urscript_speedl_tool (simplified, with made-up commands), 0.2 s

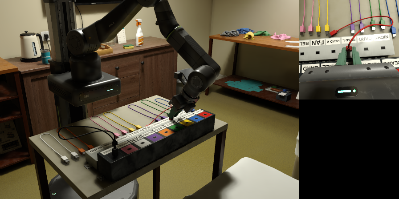R 93 487 1027, -38 82 43, 75 0 67, 15. Base. Camera 566, 0 38 93, 100 0 0

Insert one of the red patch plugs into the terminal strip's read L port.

speedl(in_tool([-0.026, 0.001, 0.039, 0.00, 0.00, 0.00]), a=5)
rq_move(255)
set_base([0.000, 0.000, 0.00])
